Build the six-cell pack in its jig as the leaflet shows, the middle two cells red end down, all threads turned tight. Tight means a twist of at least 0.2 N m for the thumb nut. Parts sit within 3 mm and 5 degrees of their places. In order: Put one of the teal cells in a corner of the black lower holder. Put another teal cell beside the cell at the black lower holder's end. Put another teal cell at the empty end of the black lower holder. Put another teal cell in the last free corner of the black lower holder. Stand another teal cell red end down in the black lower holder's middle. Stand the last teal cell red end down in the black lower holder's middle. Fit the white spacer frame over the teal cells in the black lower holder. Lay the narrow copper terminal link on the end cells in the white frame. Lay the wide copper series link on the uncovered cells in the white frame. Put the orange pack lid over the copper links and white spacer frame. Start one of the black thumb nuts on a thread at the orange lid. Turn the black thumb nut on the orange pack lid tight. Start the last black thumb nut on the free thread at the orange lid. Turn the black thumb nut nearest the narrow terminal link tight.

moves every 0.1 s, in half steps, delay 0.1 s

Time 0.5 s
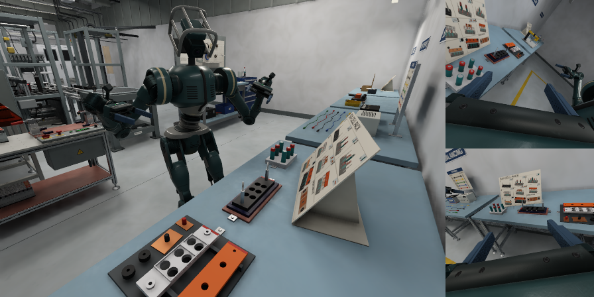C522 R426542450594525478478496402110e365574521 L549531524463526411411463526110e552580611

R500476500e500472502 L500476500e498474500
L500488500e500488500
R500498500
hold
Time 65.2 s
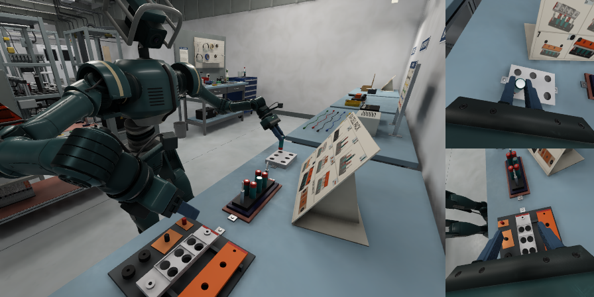C522 R482563341539576552580500440072e396535349 L578577489555572458440500420020e504556570

L449490432
L438498420
L434500417e508544435
L434500417
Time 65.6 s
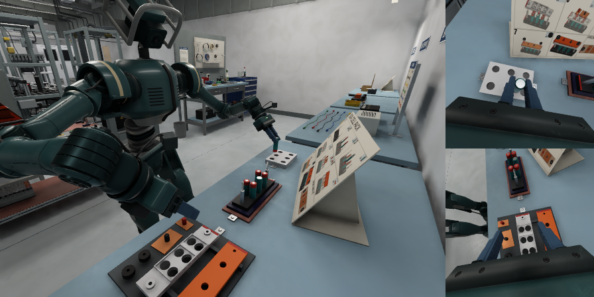C522 R482563341539576551580500440072e396535349 L565577472555572459440500420020e507563559

L434500417
L433500415500500500500
L436500418e500532414
L434500417
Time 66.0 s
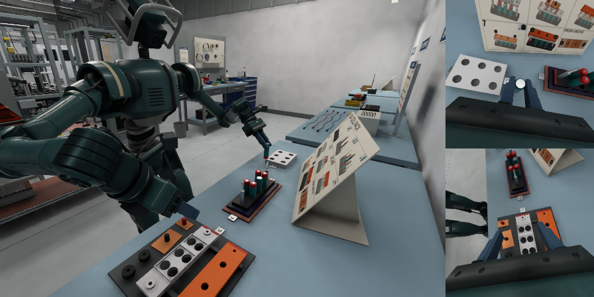C522 R482563341539576551580500440072e396535349 L551577454555573459440500420020e508571542

L434500417
L436500418
L436500416
L434498417e481512408
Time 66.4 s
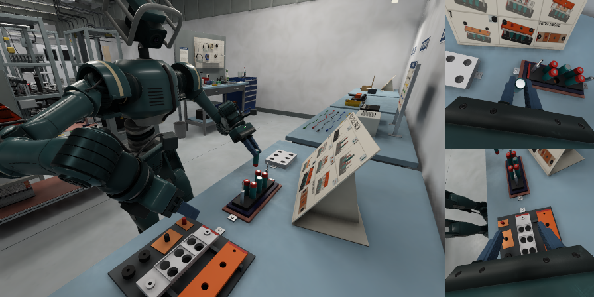C522 R482563341539576551580500440072e396535349 L537578435555573459440501420020e507574523

L434498417e475508407
L442498419e476500415
L461498424
L485500430
